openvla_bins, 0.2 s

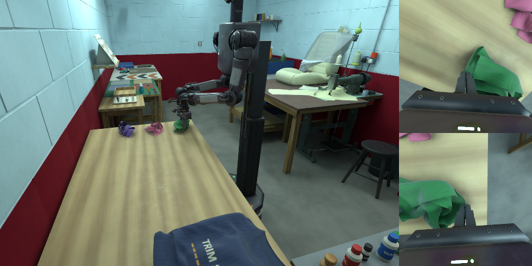R -141 -109 1718, -2 91 41, -27 -40 88, 2. L -108 -42 1569, -2 91 42, -62 -35 71, 2. Base. Camera 1463, 0 -91 -42

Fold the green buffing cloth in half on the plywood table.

124 109 111 126 136 136 0 130 109 109 125 121 132 0 128 128 128
